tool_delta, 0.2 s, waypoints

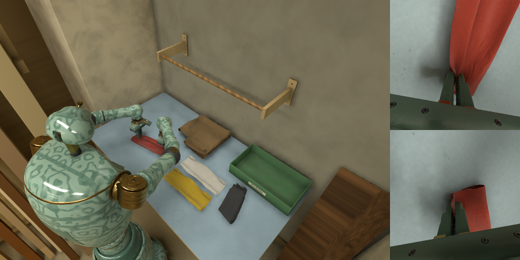R -211 1138 982, -4 100 -8, -53 -9 -85, 4. L -405 1137 1102, -7 99 -8, -52 -10 -85, 6. Base. Camera 1158, -2 70 71, 100 2 0

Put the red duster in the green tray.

R499510477497499499502 L500510478498500498501 B500500500
